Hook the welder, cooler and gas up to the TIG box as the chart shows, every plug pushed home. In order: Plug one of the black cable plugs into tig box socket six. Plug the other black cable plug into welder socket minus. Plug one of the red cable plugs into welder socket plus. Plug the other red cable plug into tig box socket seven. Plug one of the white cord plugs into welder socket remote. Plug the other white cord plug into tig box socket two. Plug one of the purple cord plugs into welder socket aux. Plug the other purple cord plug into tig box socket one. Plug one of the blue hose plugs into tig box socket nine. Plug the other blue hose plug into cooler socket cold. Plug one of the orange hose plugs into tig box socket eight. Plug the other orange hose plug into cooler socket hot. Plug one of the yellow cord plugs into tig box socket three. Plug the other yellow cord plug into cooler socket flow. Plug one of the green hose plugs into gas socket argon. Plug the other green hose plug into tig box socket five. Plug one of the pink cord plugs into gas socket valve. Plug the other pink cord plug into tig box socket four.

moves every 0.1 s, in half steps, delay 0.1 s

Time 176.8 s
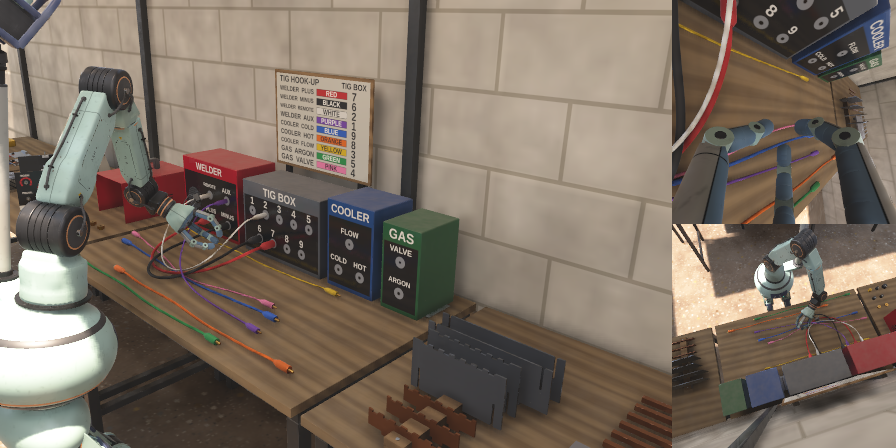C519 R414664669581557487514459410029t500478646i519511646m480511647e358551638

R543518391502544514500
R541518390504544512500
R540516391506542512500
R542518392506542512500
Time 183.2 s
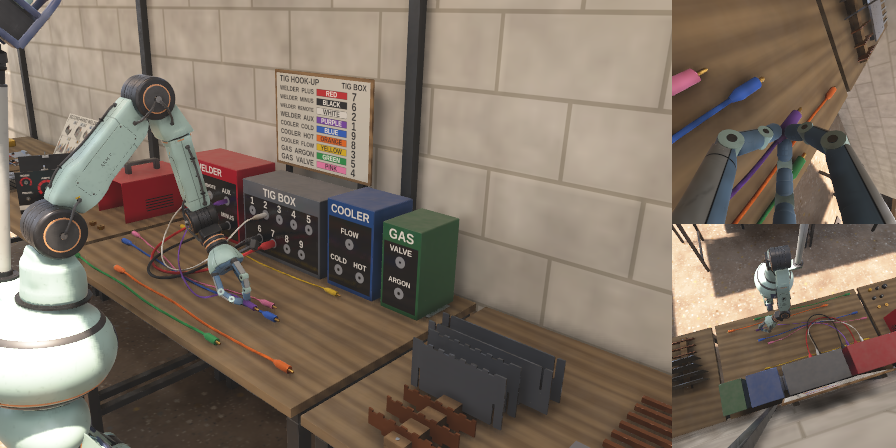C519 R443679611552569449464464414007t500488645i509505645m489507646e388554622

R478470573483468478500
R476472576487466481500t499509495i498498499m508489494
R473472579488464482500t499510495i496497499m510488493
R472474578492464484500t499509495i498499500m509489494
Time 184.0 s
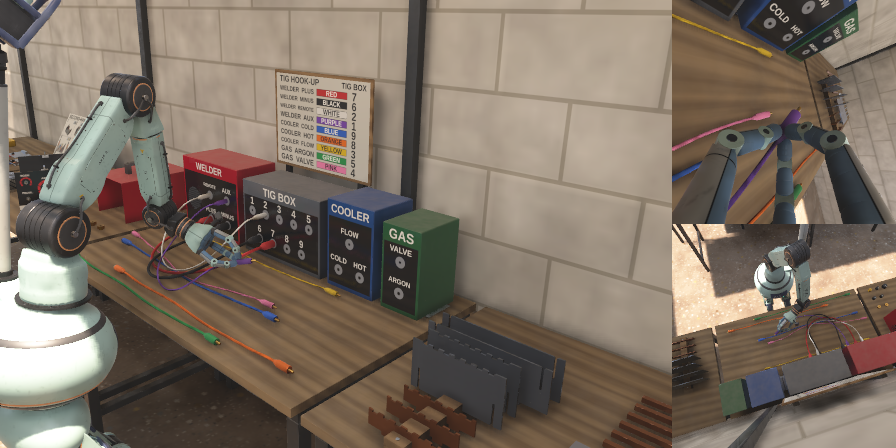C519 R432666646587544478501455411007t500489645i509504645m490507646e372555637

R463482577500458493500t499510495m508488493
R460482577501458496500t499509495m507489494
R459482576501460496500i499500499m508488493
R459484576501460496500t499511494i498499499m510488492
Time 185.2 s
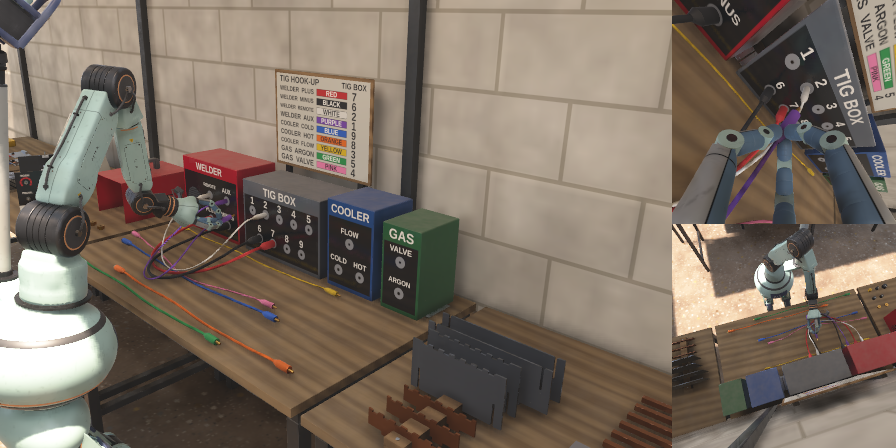C519 R411658703571544555570454446006t500489645i509504645m490507646e361550635

R540506585478490521500
R542506572479496519500
R534502549488498514500
R524500529495500507500
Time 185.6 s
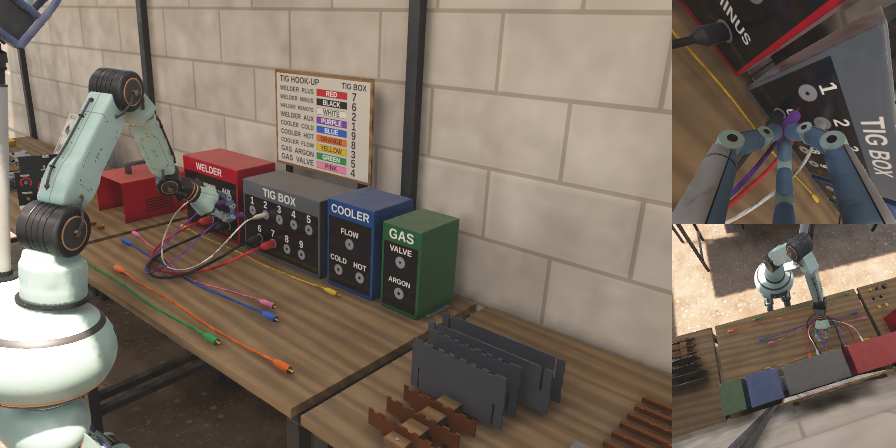C519 R418659721560561552580457457006t500489645i509504645m490507646e365552636

R511500512t499510494i499499499m509488492
R502500504t499508496i501500500m507490494
Rt499508496
Rt499508496
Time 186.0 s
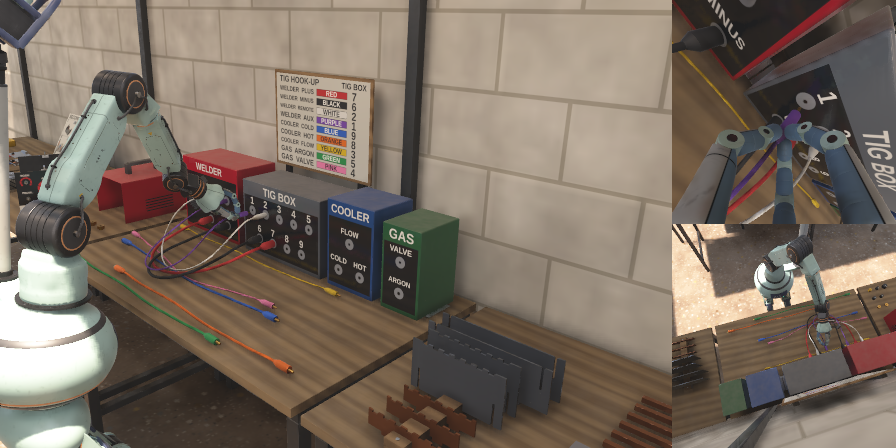C519 R420659723559562551580458458007t500489645i509505645m489507646e366553637

Rt499508496
hold
hold
R506496509
R510494517
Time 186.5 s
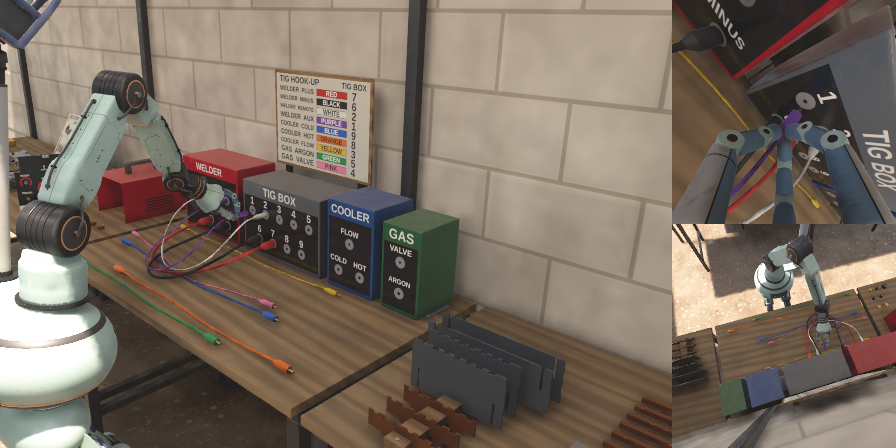C519 R421659723559562551580458458007t500489645i509505645m489507646e367553637

R511498512
R508504506
R506504502
R505504503
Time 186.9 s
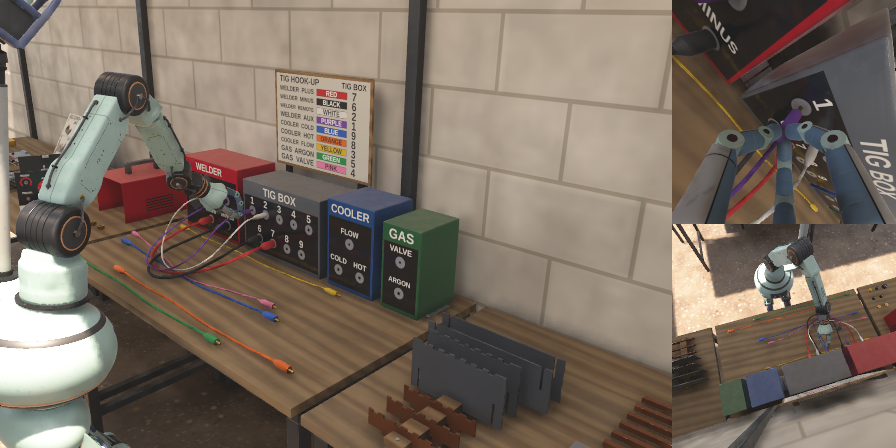C519 R423659726559562551580458458007t500489645i509505645m489507646e367554638

hold
R503502502t499510495i498499500m509489493
Rt499511494i497499499m511488492
Rt499511494
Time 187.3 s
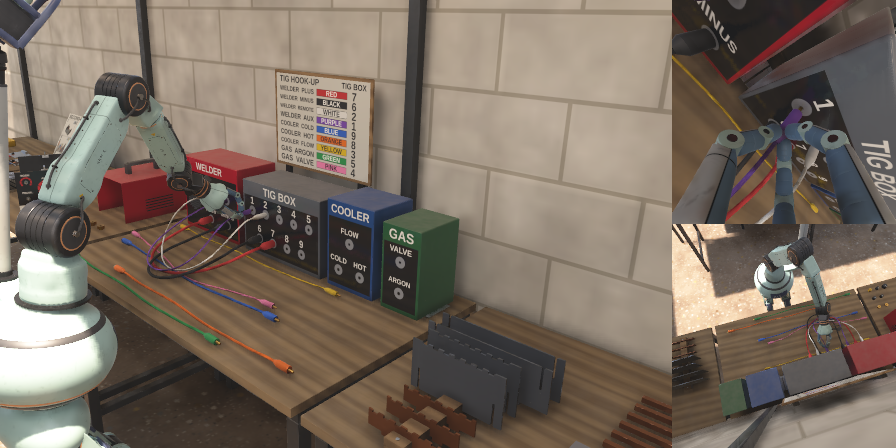C519 R423659726559562551580458458007t500489645i509505645m489507646e368555639

Rt499506497i500501500m506492496
Rt499504498i501501501m504494497
hold
hold
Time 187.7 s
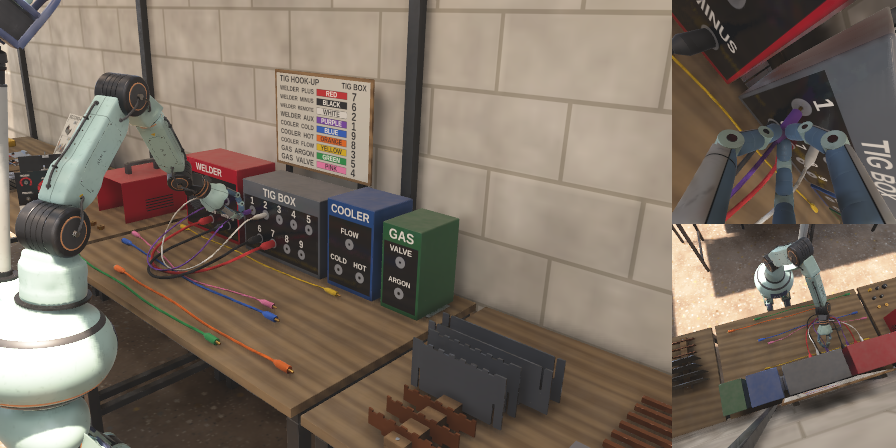C519 R423659726559562551580458458008t500488645i510505645m489507646e368555639

R505496503494502505500i497498498m505495497
R505492506488504511500
R509492509491504509500i498499498
R510498510
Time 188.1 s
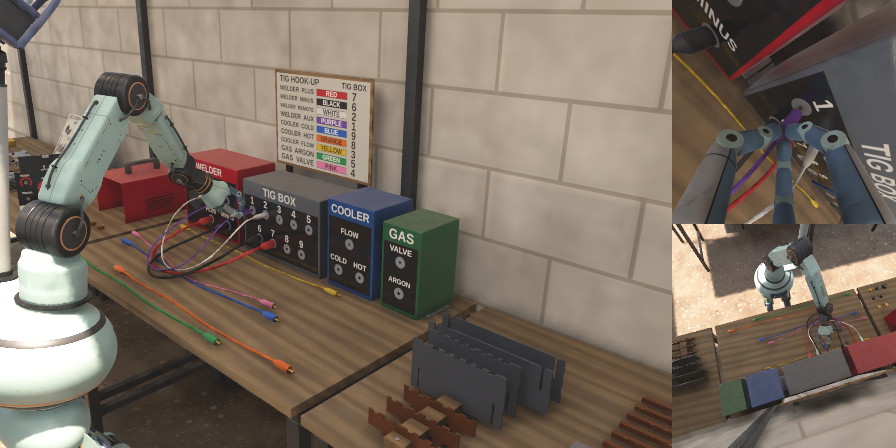C519 R423658726557567547582460458008t500488645i509505645m488507646e368554638

R507502507
Ri500500501
hold
hold
hold
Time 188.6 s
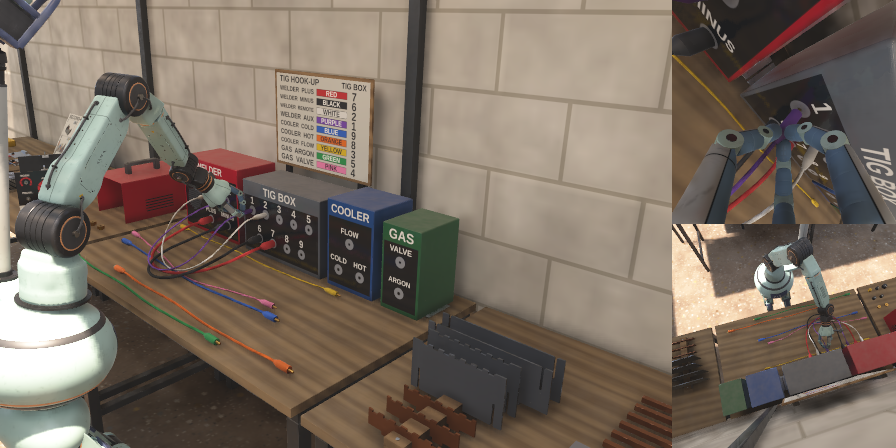C519 R424658727557568546582460458008t500488645i509505645m488506646e368555639

R502500501t500502499m503498498
R500500500t500501500m501500500
R500500500t500498500i502501499m498501500
R501500498501500498500t500496500i504502500m496502500
R503502500509498491500t500495500m496502500
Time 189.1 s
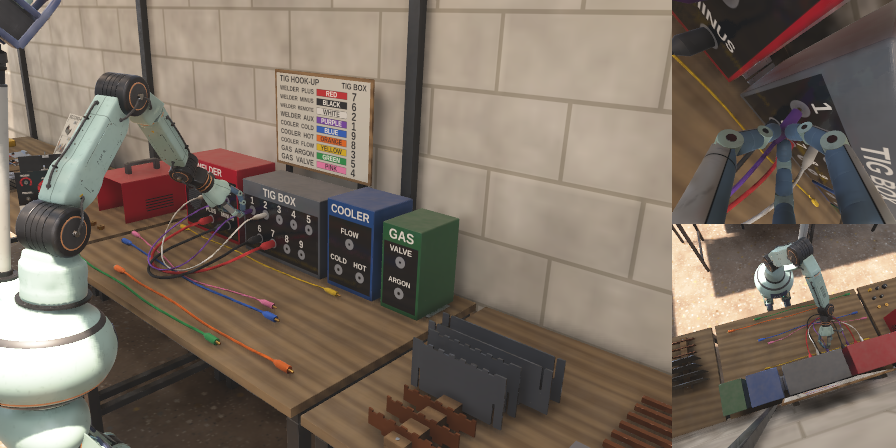C519 R424658727557568546582460458009t500487646i509505645m487508646e368555639

R502506501517498483500i503502500
R499506502522496479500i502501500
R499506504522494479500
R499506504522494479500t500499500i503502501
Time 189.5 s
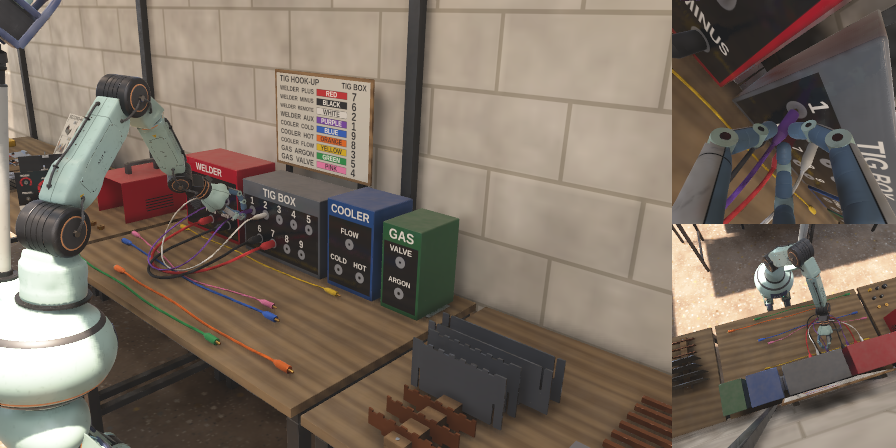C519 R425659727563557554578456455018t500483646i513507645m483509646e368556640

R499506504524494480500t500498501i503502501
R500506503524494480500t500498501i503502501
R499506502521496481500m499500500
R499504502514496488500
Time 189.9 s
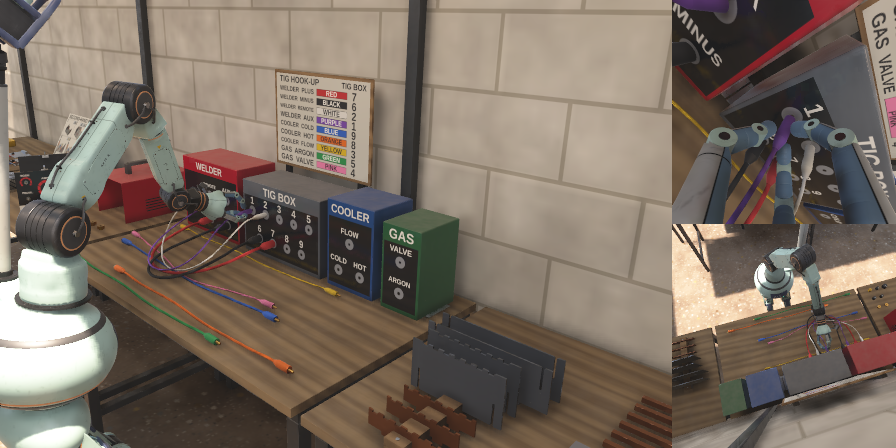C519 R425659728567537564573453450022t500481646i516509646m483510647e370561645

Ri501501501
hold
Rt500505500i497498501m505498500
Ri496498500
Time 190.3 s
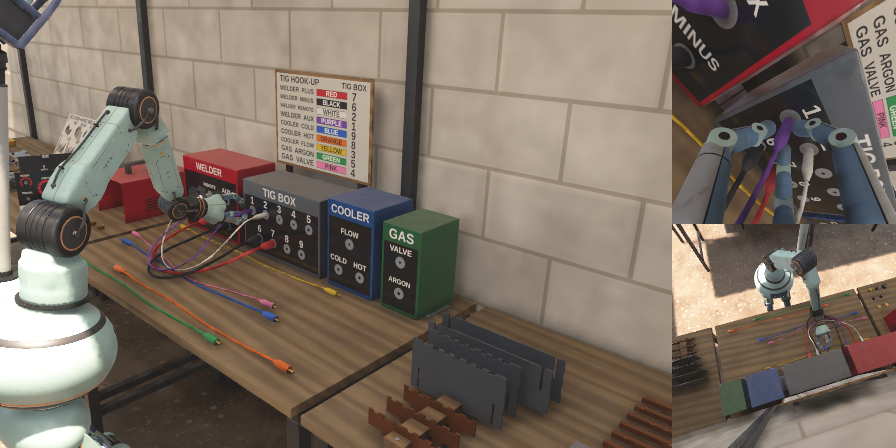C519 R425660728568529567571452449024t500481646i517510646m482510647e371564647

Rt500505500i495497500m502499500
Rt500505500i495497500m499501500
Rt500499500i495497500
Rt500499500i495497500
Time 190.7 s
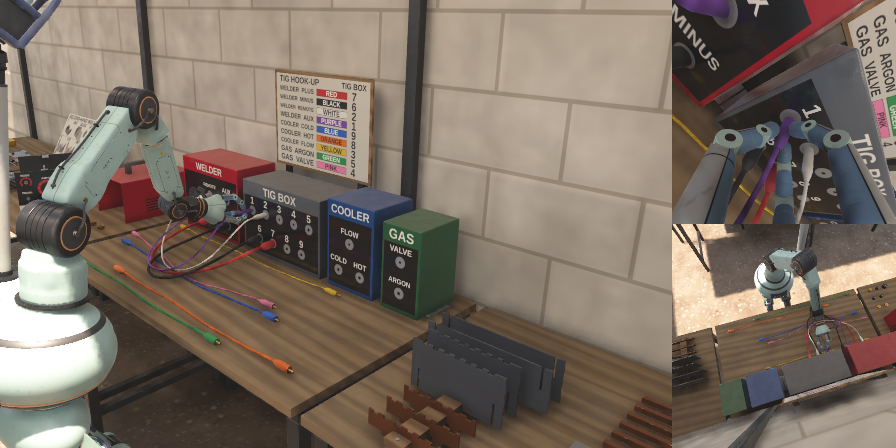C519 R425660728568529567571452449016t500486647i512507647m484509647e371564647

Ri495497500
Ri495497500
Rt500508497i491495494m511494495
Rt500521488i476486479m527484482
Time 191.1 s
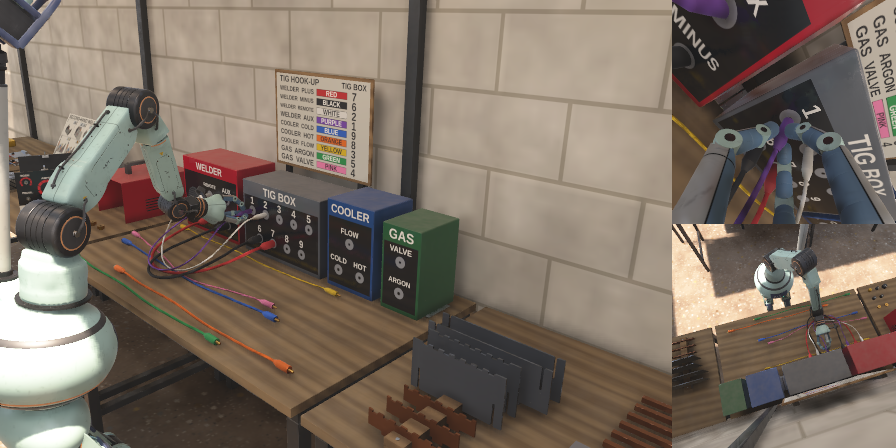C519 R425660728568529567571452449014t500485647i508505648m483510647e371564647

Rt500530479i466481464m537478468
Rt500525483i470484472m532480474
Rt500526482i468483469m535478470
R498502499t500528480i466481465m537476465
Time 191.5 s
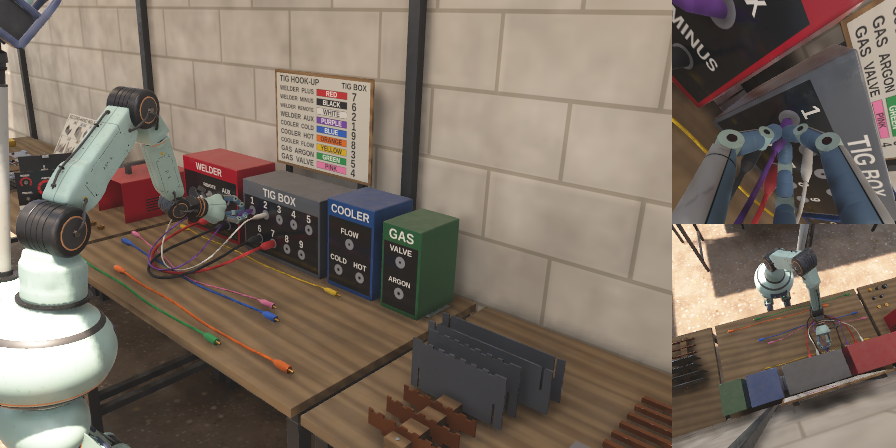C519 R425659728568529567571452449006t500489645i505502645m486510646e371564647

R498502499500500500500t500529478i465481462m539476462
hold
R500502500t500529479i465481463
R503502502m539475462
R507504507
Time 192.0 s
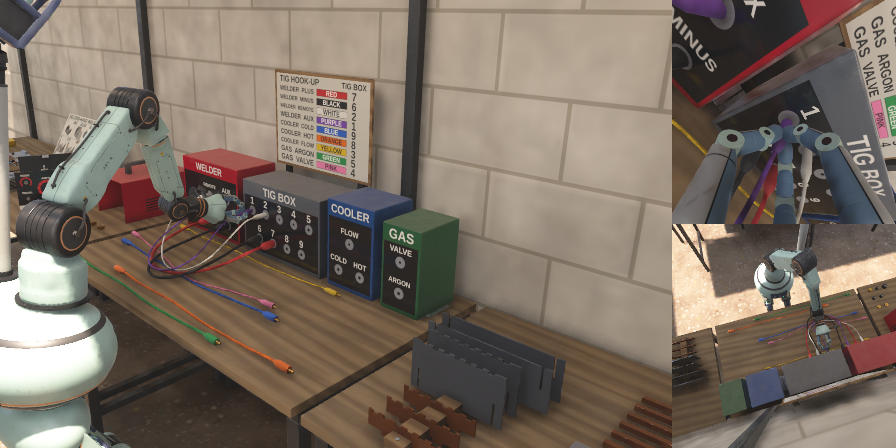C519 R425659728568528567571452448006t500490644i505502645m486510646e371564647

R511506512
R514508515i471481466m529477469
R515508513t500524484i473484473m524479476
R511508508t500498504i507504505m494496505
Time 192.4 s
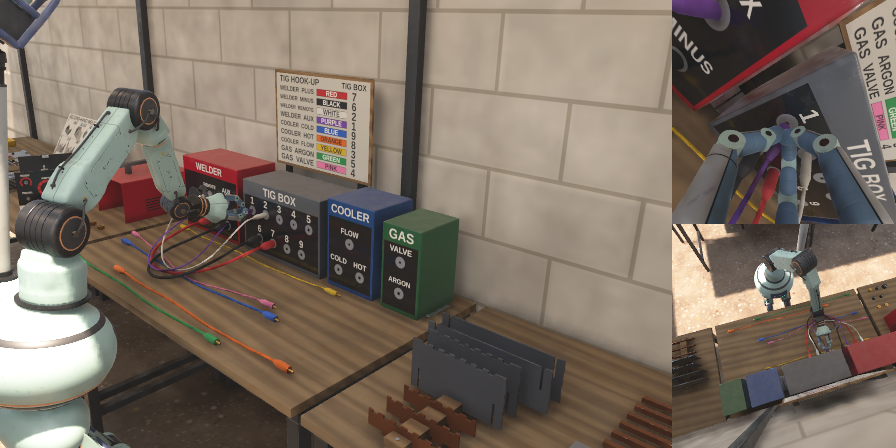C519 R427659730568528567571452448000t500492643i501501642m497509642e371565648

R508510506
R508510506t500500502m495495504
Rt500499500m497492503
hold
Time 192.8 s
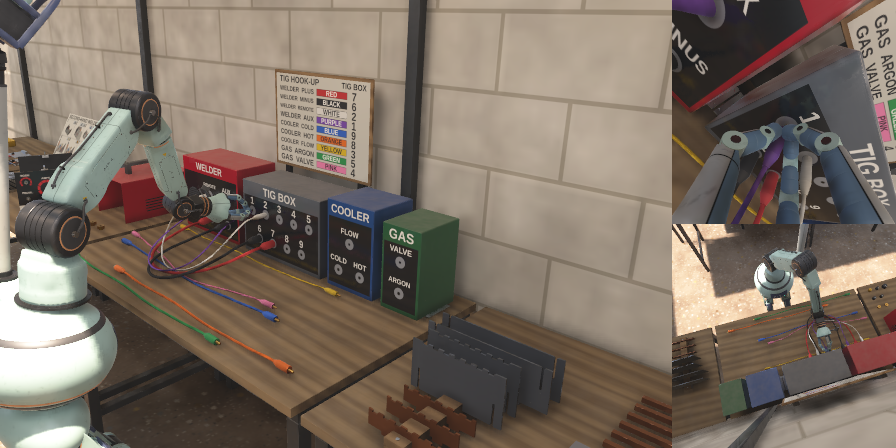C519 R428659731568528567571452448004t500489647i507503646m497512645e372566648

Rm499491501
Rt500510495i488494493m506486493
Rt500524486i472485478m521478478
Rt500534476i462480461m532471461
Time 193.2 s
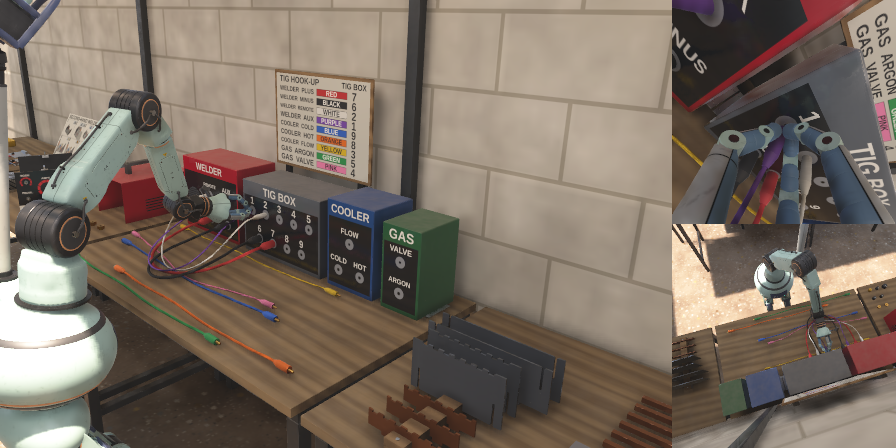C519 R428659731568528567571452448003t500489646i506501645m497512646e372566648

Rt500527482i470484472m527476471
R503504500t500508496i491497494m504493496
R502500497t500491501i508508502m486505504
R502500497t500486501i514512502m480508504
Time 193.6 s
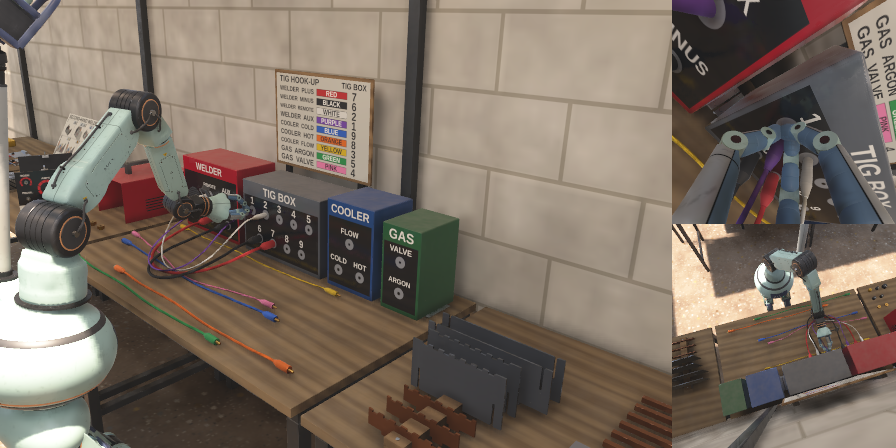C519 R428659731568528567571452449001t500490646i506499644m502509643e372566648

R501500496t500488500m483506503
R493504493t500493500i509508502m486504502
R489506488m492497501
R487510484
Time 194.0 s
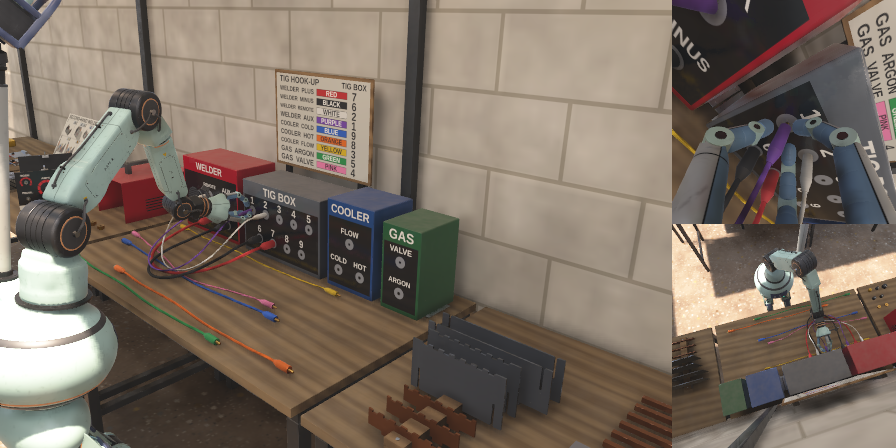C519 R427660730568529567571452449028t500478646i518510646m484516646e372565648

R489508485t500505500i496498500m502494500
R491506491m504496500
R497500498i495497500m505497500
R500498500t500504500i495497500m505497500
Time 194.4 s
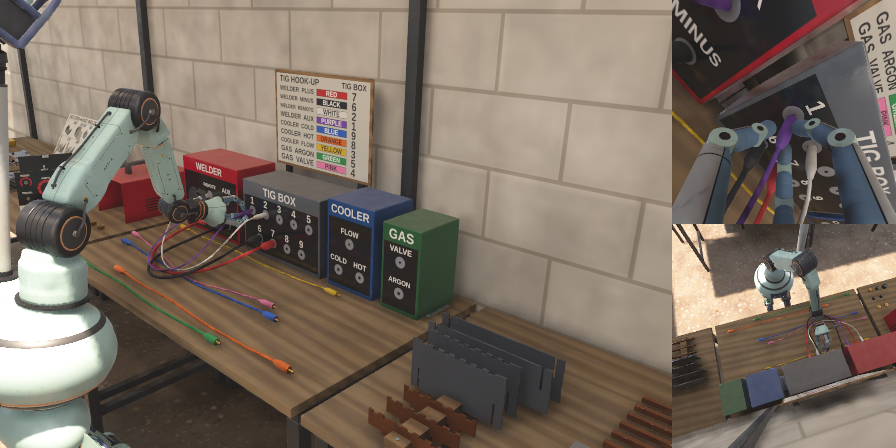C519 R425661727568529567571452449021t500482646i516509647m484510647e371565648

R502496501t500504500i496497500m505497500
R502496501t500504501i495497500m505497500
R502496501t500500501i495497499m501499499
Rt500512493i484491490m517490489
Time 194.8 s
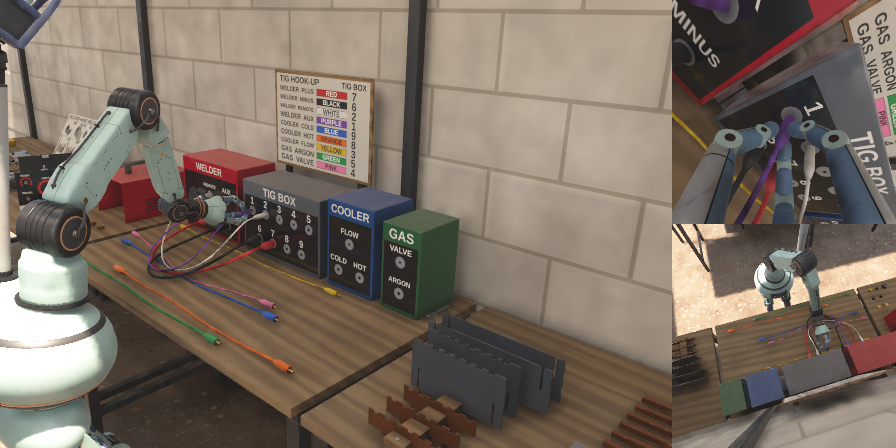C519 R425661727568529567571452449014t500485647i512507647m486508648e371565647

Rt500526483i470483475m532482474
Rt500528481i468482472m535481471
Rt500524485i473484477m531482475
hold
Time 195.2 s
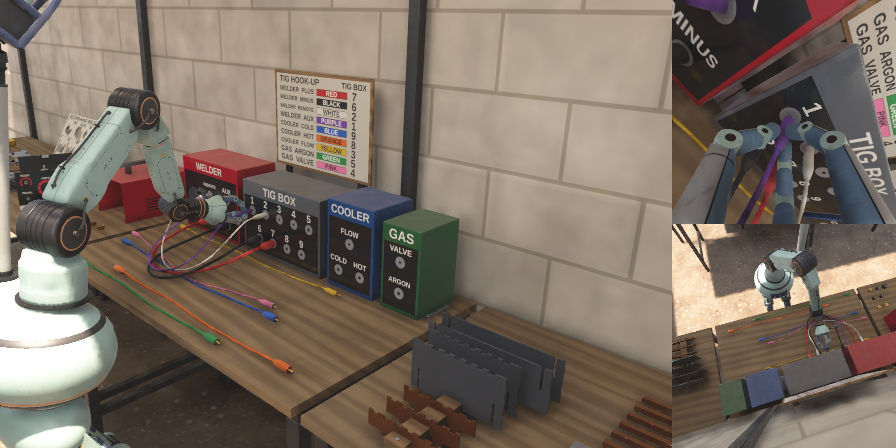C519 R425660728568528567571452448009t500487646i509505646m488508646e371565647

Rt500526483i470483473m533479471
Rt500529479i466481468m536478466
Rt500526483i470483473m533479471
R498500499t500530478i465480466m537477463
R497498500t500531477i464479464m539476461
R496496502
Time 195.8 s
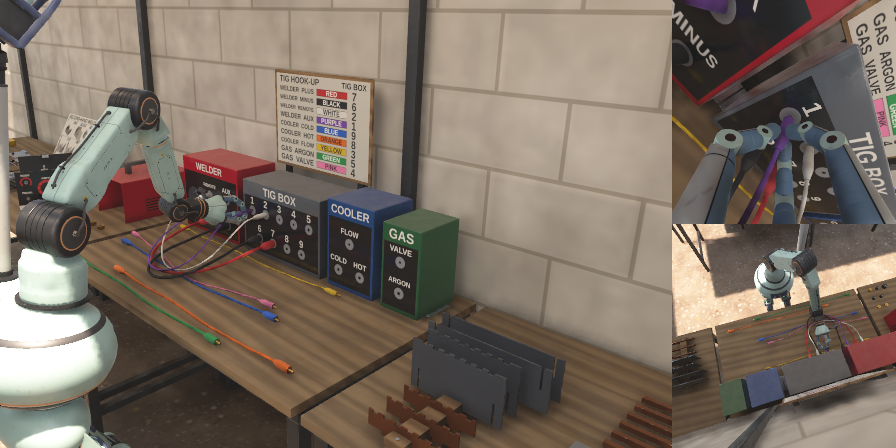C519 R425660728568528567571452448009t500487645i509505645m488507646e371565647

R499498504
R506500509
R512500514
R516502519
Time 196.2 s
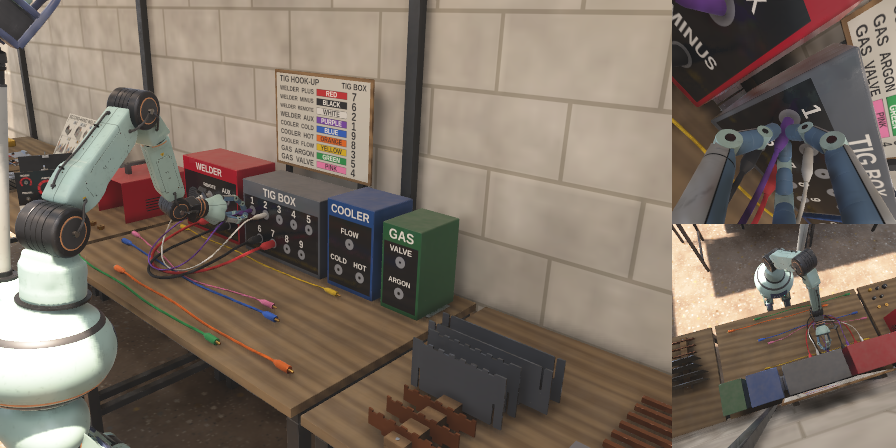C519 R426660728568529567571452448009t500487645i509505645m488507646e371565647

R518500520
R517500517
R514502515i465479463m539477461
R515504513
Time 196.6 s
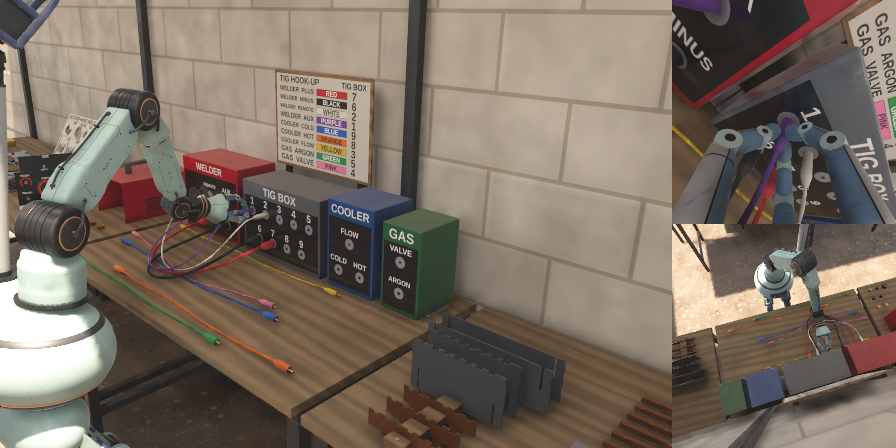C519 R427660729568529567571452449008t500487645i508505645m488507646e372566648

R514506515
R511506515
R510504517
R509504519
R512504518
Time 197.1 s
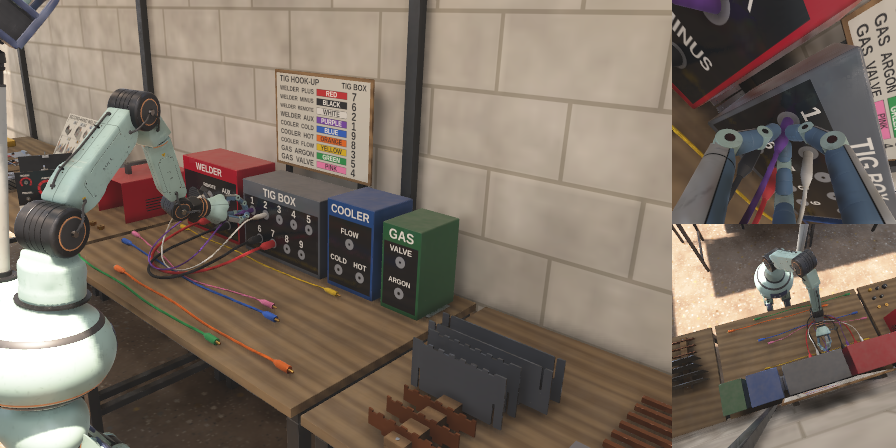C519 R427660729568528567571452448008t500487645i508505645m488507646e372566648

R515504518
hold
hold
R515504518
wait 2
R507502507
R502500501t500524485i471483475m532481474
R500498500t500509495i489493493m512493493
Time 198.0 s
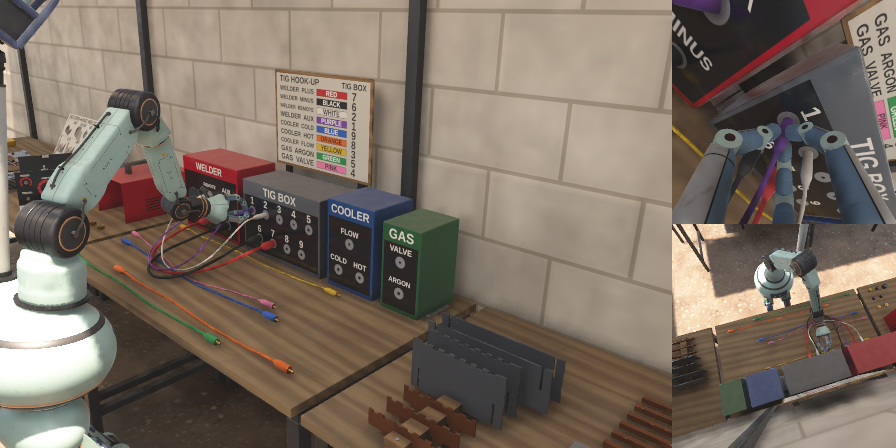C519 R427660729568528567571452448008t500487645i509505645m488507646e372566648

Rt500499500i500501500m499500500
Rt500497500i502502500m498501500
Rt500496500i504503500m496502500
Rt500491500i510506500m493504500
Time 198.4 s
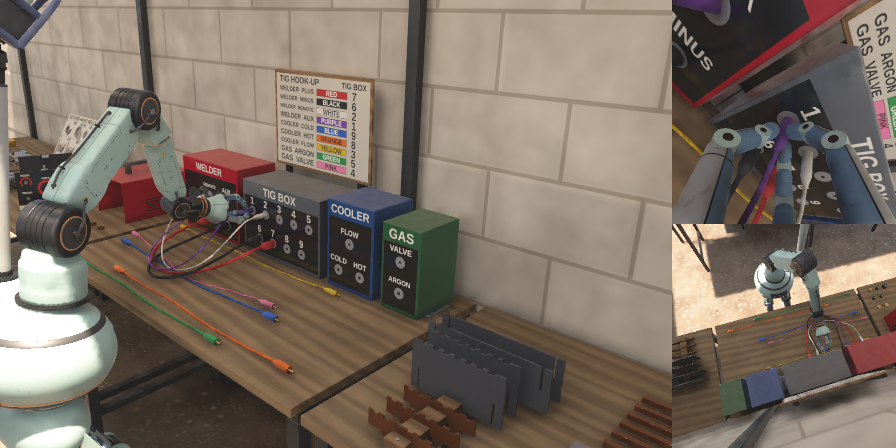C519 R427660729568529567571452449013t500484646i510506645m486508646e372565647

R500500500t500491501i510505501m492504500
Rt500495501m495503500
Rm499501500
hold
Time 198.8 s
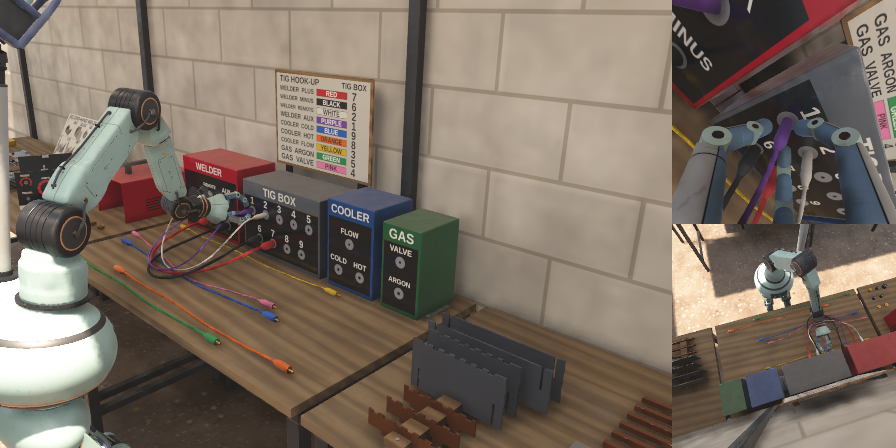C519 R427660729568529567571452449031t500476646i519511646m479512646e372565647

R495498497
R481490482
R461480465
R436468452499492502500
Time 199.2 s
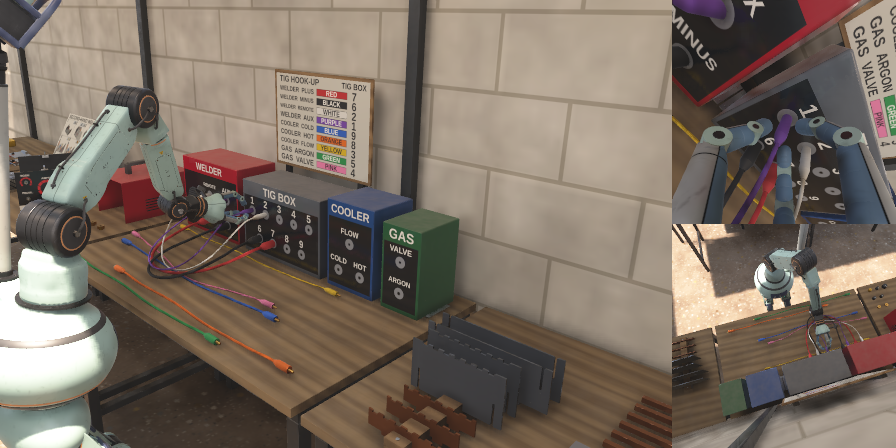C519 R424658727568529567571452449031t500476646i520512646m479512646e371564646

R414460452497482505500
R409466473493468507500
R411480498490456507500
R418494513487450508500
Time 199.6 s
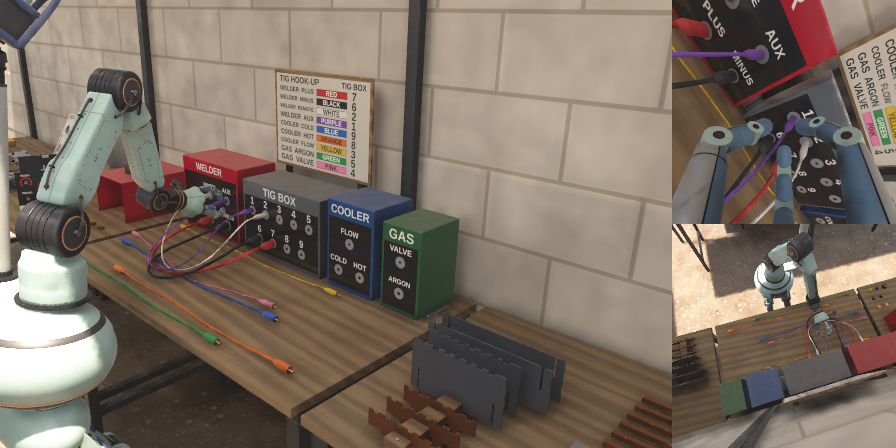C519 R405651719554533577580453464031t500476646i520512646m479512646e364552637

R420504520487448508500
R422512521487448505500
R422518521487448505500
R422520521485448504500
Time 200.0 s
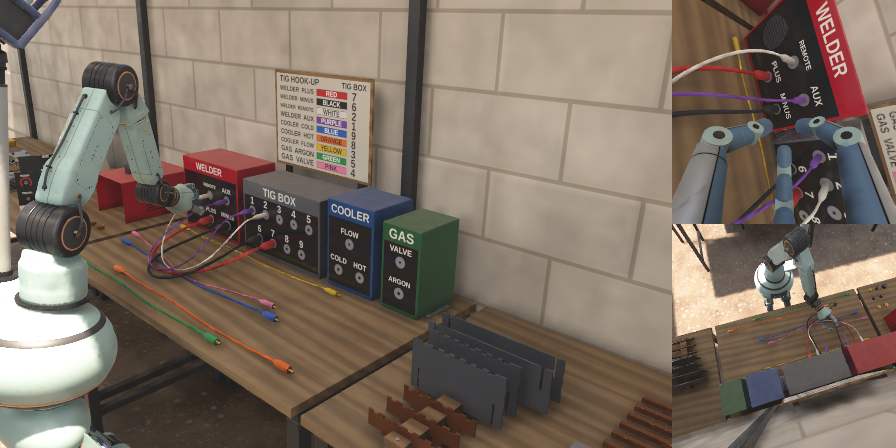C519 R387653724521543588589454501031t500476646i520512646m479512646e364547631

R420520520486448502500
R419522521487448501500
R421526522486448500500
R421530522484448498500
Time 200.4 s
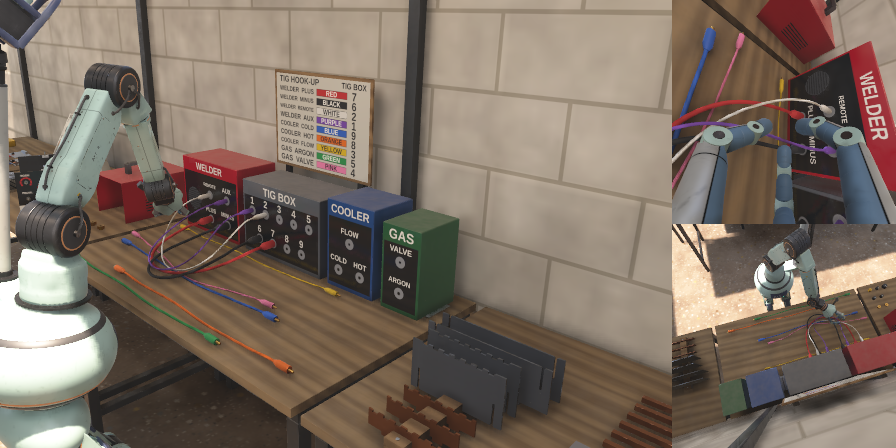C519 R368657728488552584582457538031t500476646i520512646m479512646e364549632

R422532521485448497500
R421540522486448495500
R421548522487450494500
R420560527489454495500
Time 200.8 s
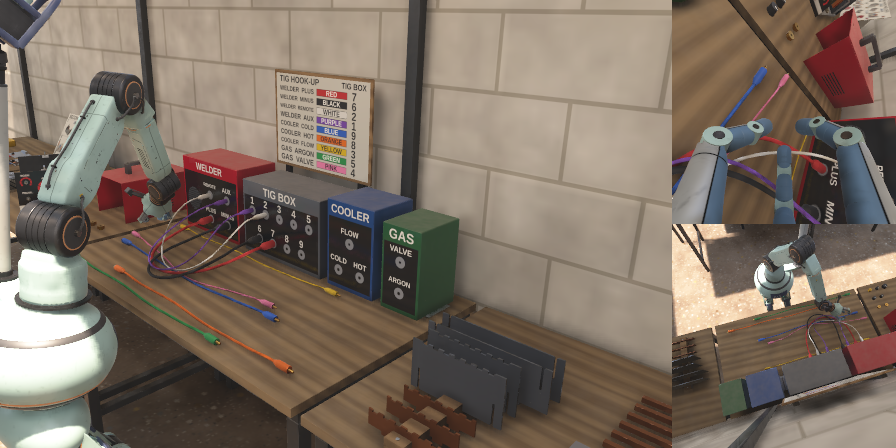C519 R350665733461562568560460570031t500476646i520512646m479512646e364554640

R422570531490458493500
R444562527493474495500
R469544520498488499500
R486522510
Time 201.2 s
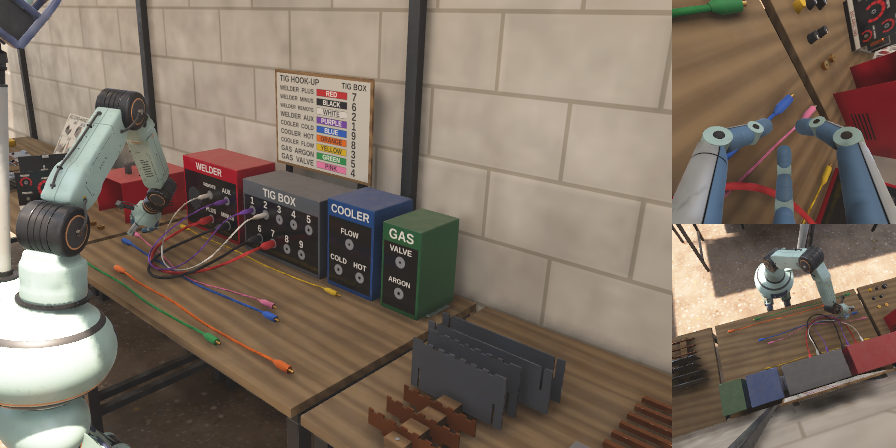C519 R335679739448567553538463585031t500476646i520512646m479512646e361566652

hold
hold
hold
hold
R488504514
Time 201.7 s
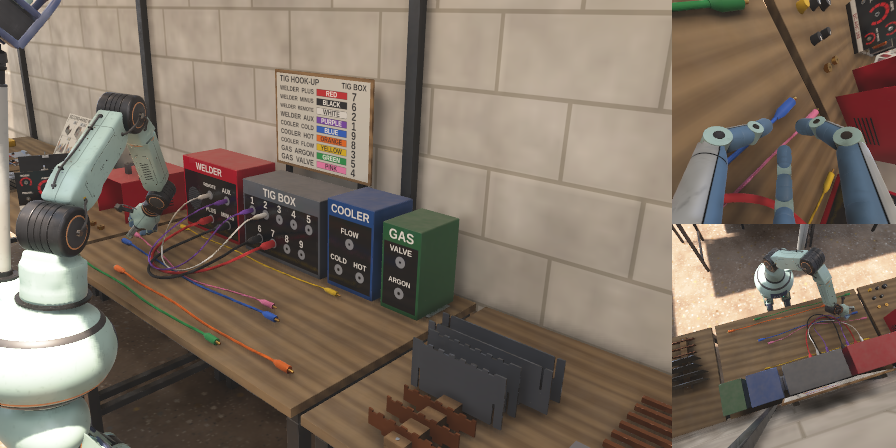C519 R334681739447567553538463585031t500476646i520512646m479512646e361569654

R473510528
R463520538
R460528543
R465540536
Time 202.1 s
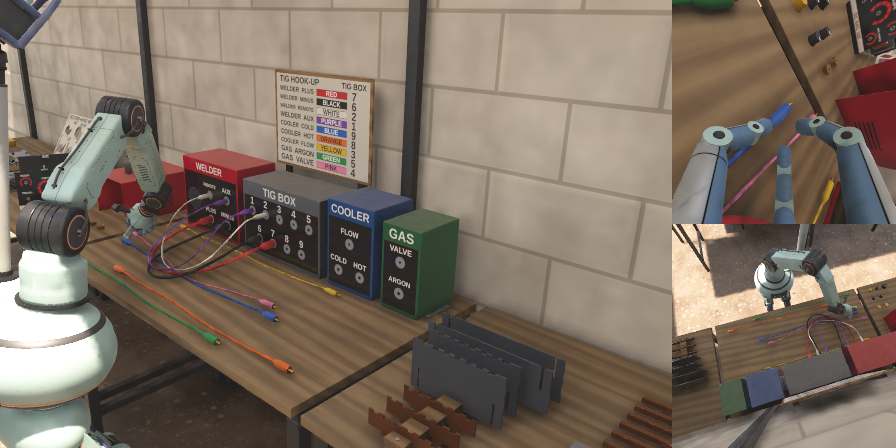C519 R329683744447567552538463585031t500476646i520512646m479512646e358572658

R475544524
R489536512
R498526503
R500514500
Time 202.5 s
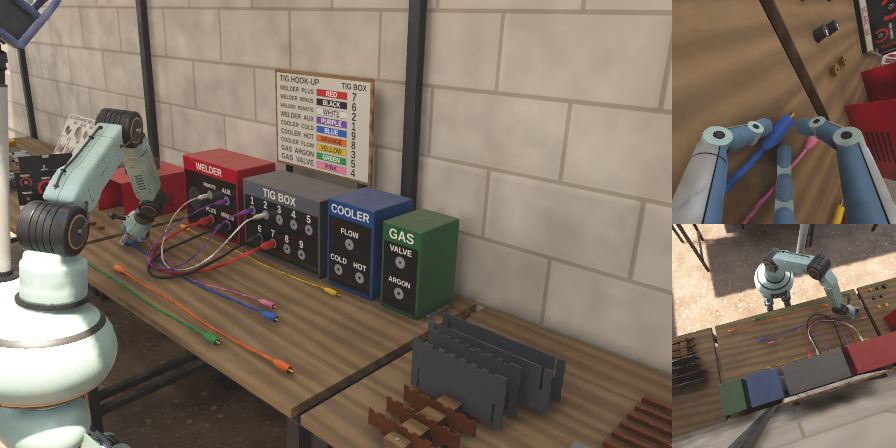C519 R324692750447567552538463585031t500476646i520512646m479512646e355581663

Ri500500501
hold
R502504501t500498501
hold
Rt500497502m499499501
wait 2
R500510503t500503501i495497500m504497500
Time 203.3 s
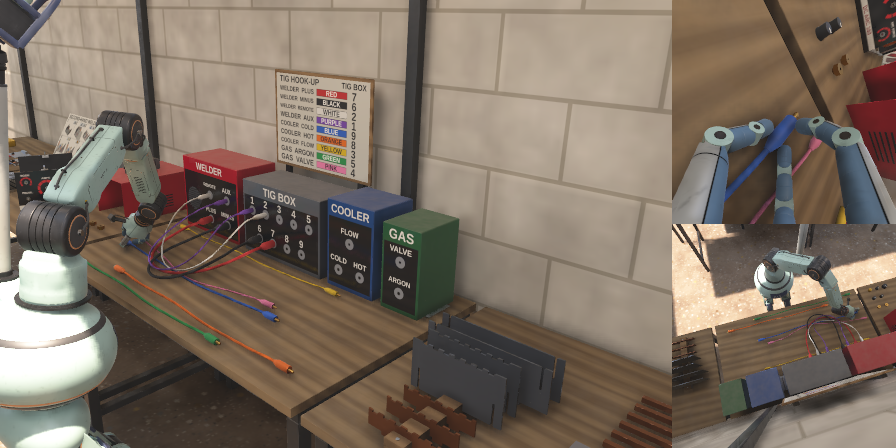C519 R324693750447567553538463585030t500478646i521512647m480512647e355582664

R500514503t500504501
R500514503t500504501i495497500m504497500
R500512503t500501501i495497500m504496500
R500512503t500501499i495497498m504496498
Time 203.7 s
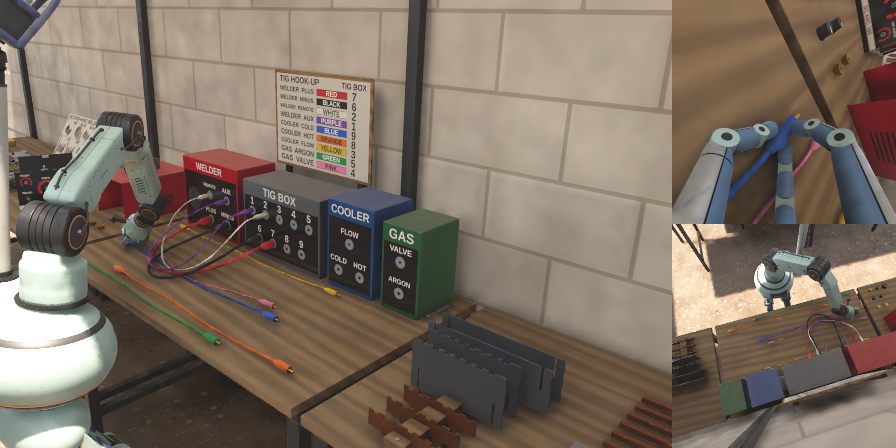C519 R324694750447567553538463585020t500484646i516509647m484511647e355583664

Rt500507496i488493493m511491493
R500512503t500513493i482490488m518486488
Rt500515493i481490487m519486487
R502500501
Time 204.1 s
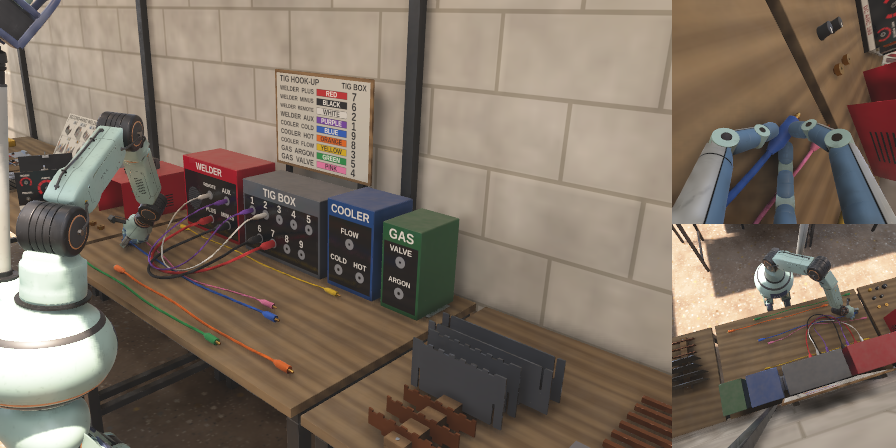C519 R323694750447566553538463585016t500485645i513507646m486510646e355583664

R503486500t500514493
R506470495i484491490
R510454490t500512494i492495496m515487490
R511446488498500499500t500510495i498499500m512488492
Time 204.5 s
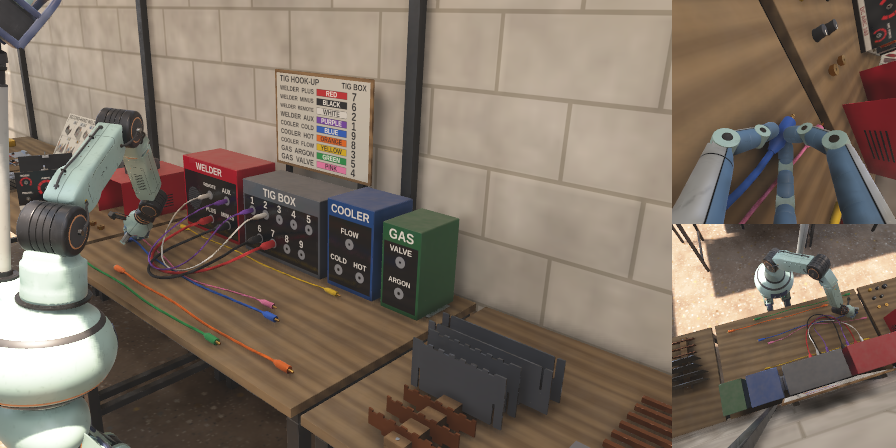C519 R324689750447567553538463585011t500485645i507504642m487510646e355580663

R512448489
R507470493t500512494i496498499m514486490
R501488498t500514493i494496497m516485489
Rt500516491i491495495m518484487
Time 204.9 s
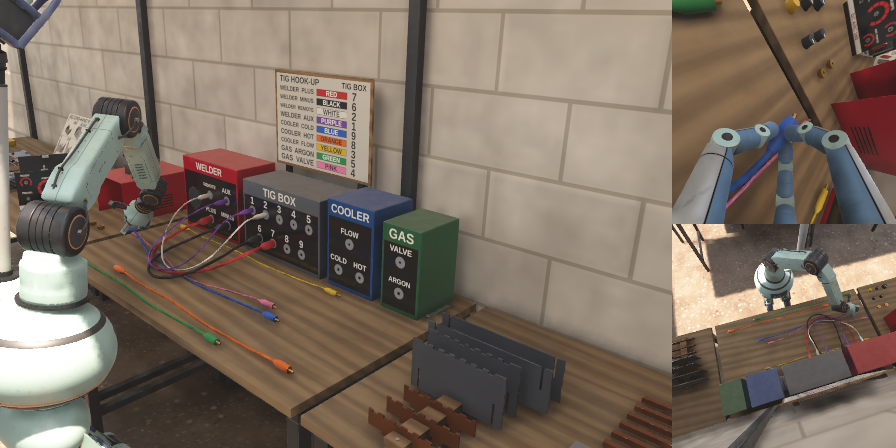C519 R326681748448567553538463585012t500484646i508505643m486510646e356572658

Ri492495495
Ri492495496m518484487
Ri493495496
R500500500
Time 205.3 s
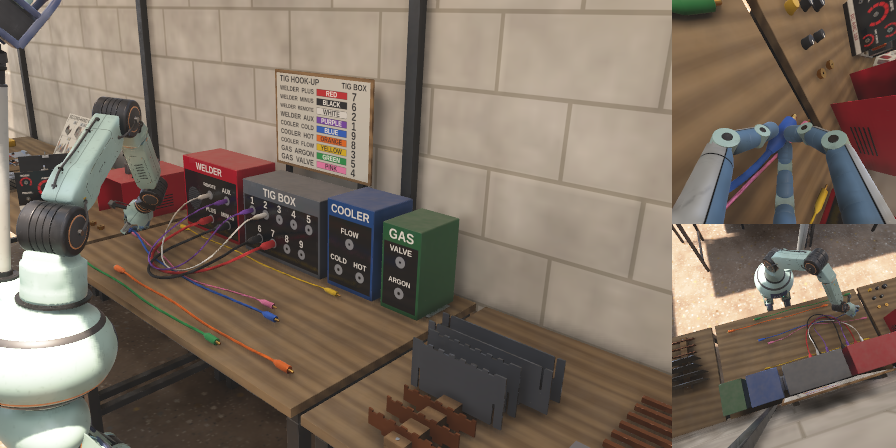C519 R326680748448567553538463585011t500484645i508504643m486510646e356572658

Rm517483486
hold
hold
R483492486505496506500t499517491i494496497m517482487
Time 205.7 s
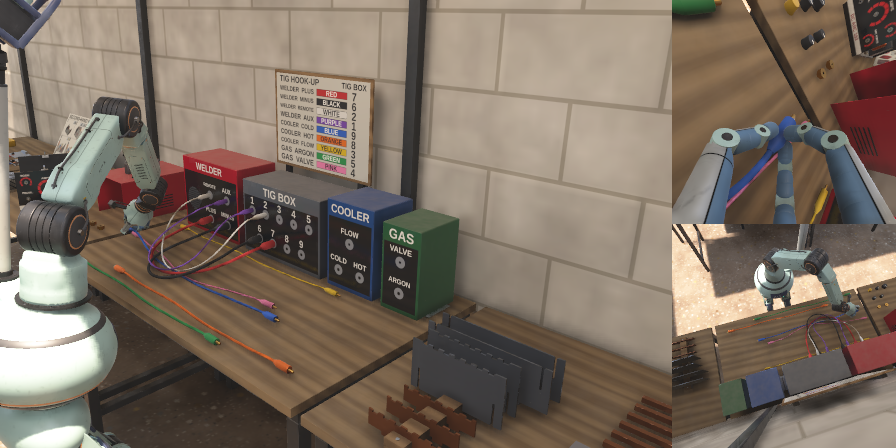C519 R326680748448567553538463585011t500484645i508504643m486510645e356572658

R463484469512492514500
R446476445517490517500
R437472426518488520500t499517491i495497497m517481486
R442470412516490519500
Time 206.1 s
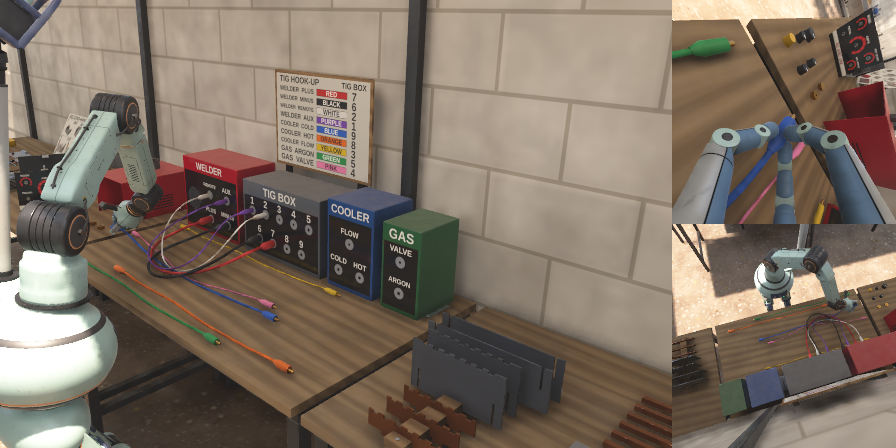C519 R317676739438556555536459583011t500484645i507504643m486509646e355570656

R455468404515494518500
R478462399514500515500i496497498
R503456399512506514500
R526450404510512514500t499517490i497498498m517480485
